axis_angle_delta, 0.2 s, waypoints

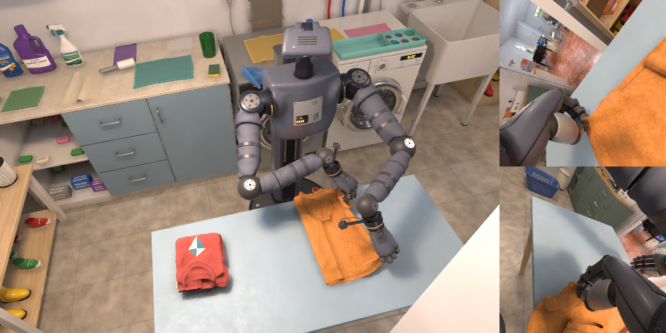R 384 81 71, 0 0 -100, 67 74 0, 0, tips 17 45 121, 20 59 126, 4 55 124, -13 52 122, -27 54 109. L 672 92 59, 1 32 -95, -100 4 0, 0, tips 16 -47 121, 20 -60 126, 3 -55 124, -13 -53 122, -28 -55 110. Base. Camera 1121 -456 1237, -65 13 -75, 26 96 -6

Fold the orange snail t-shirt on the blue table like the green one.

right position: -0.1 -1.5 0.2; rotation: -0.78 0.60 -0.20 0.1; thumb: 0.2 2.1 -1.0; index: 0.0 -1.8 -0.7; middle: 0.1 -0.6 -0.3; ring: 0.0 0.0 -0.1; little: 0.0 0.0 0.0
left position: 0.1 -0.5 0.4; rotation: 1.00 -0.03 0.01 4.0; thumb: 0.3 -1.9 -1.0; index: 0.0 1.7 -0.7; middle: 0.1 0.6 -0.3; ring: 0.0 0.0 0.0; little: 0.0 -0.1 0.0
base: 0.0 0.0 0.0
